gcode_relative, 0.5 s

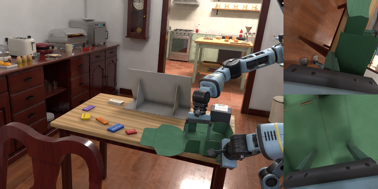R 561 4 16, 2 20 -98, 99 -11 0, 100. L 510 238 27, 10 -67 -73, -8 -74 67, 0. Base. Camera 846 1183 619, 1 -95 -32, -100 -3 5

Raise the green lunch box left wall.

T1 G91 G1 X0.0 Y0.0 Z0.0 A0.0 B0.0 C0.0 S100.2
T2 G91 G1 X-2.7 Y-33.6 Z34.2 A25.2 B-2.5 C-0.5 S0.2
